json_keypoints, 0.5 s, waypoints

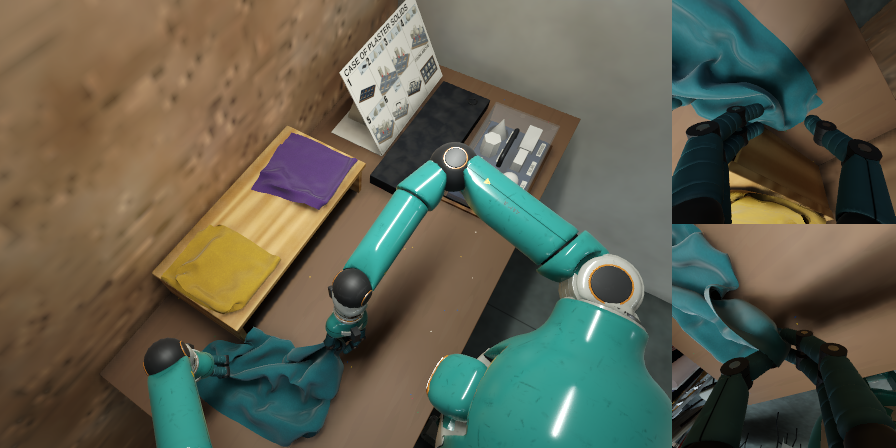R 390 16 116, -1 19 -98, -51 -84 -16, 0, tips 0 -1 145, 12 4 147, -12 3 146. L 606 228 120, 9 -10 -99, 73 68 -1, 45, tips 0 32 145, 12 -30 146, -12 -30 147. Base. Camera 216 242 1121, 31 -41 -86, -83 -55 -4
{"right": {"points": [391.5, -7.3, 234.0, 394.9, 24.4, 117.9, 384.7, 7.5, 114.7], "thumb": [0.0, -1.5, 144.8], "index": [11.5, 3.5, 147.1], "middle": [-11.5, 2.7, 146.5]}, "left": {"points": [595.6, 240.2, 239.3, 630.0, 249.9, 120.3, 582.5, 205.9, 120.6], "thumb": [0.0, 31.8, 145.4], "index": [11.5, -29.9, 146.3], "middle": [-11.5, -30.3, 146.6]}, "base": [0.0, 0.0, 0.000]}

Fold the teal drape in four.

{"right": {"points": [382.3, -61.2, 238.4, 388.6, -23.8, 124.1, 374.8, -37.9, 120.5], "thumb": [0.0, 22.2, 129.5], "index": [11.5, -17.6, 135.6], "middle": [-11.5, -16.6, 135.8]}, "left": {"points": [585.8, 235.9, 248.5, 619.8, 247.0, 129.5, 571.5, 204.8, 129.1], "thumb": [0.0, 31.3, 145.4], "index": [11.5, -30.6, 146.7], "middle": [-11.5, -30.2, 146.6]}, "base": [-0.2, -0.1, 0.000]}
